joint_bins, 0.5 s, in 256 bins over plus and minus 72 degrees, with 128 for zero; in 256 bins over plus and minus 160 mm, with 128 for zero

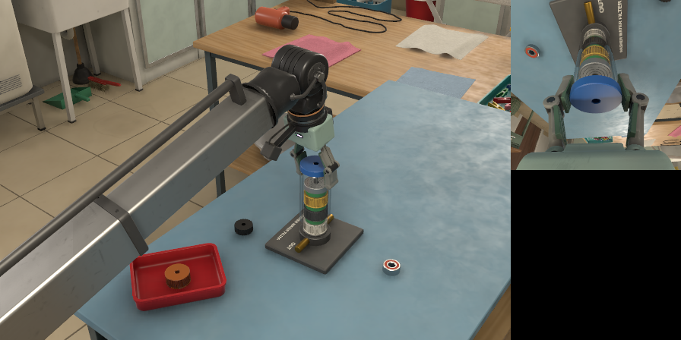R joints 6 106 252 252 0 -94 0, 1019 -108 162, 21 -2 -98, 11 99 0, 58. Torso joints 449. Base. Camera 219 -646 788, 64 55 -54, 63 -77 -4

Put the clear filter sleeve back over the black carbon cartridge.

128 127 128 128 128 129 128 129 128 128 128 128
